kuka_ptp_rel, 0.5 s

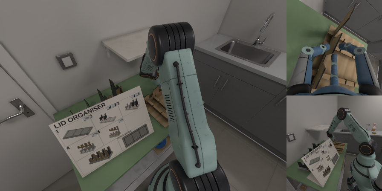R joints 27 35 101 -69 40 -148, 449 -406 121, -1 -70 -71, -100 2 -1, 28, tips 0 -22 146, 19 11 146, -19 11 147. Torso joints 311. Base. Camera 30 157 685, 53 -46 -72, -65 -76 0

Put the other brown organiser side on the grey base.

PTP_REL {A1 -0.02, A2 0.38, A3 -0.04, A4 -0.37, A5 -0.10, A6 0.50}
GRIP(10.8)
SET_thumb({thumb_x 0.0, thumb_y 7.7, thumb_z 0.0})
SET_index({index_x -7.9, index_y -3.7, index_z 0.3})
SET_middle({middle_x 9.4, middle_y -5.5, middle_z 0.2})
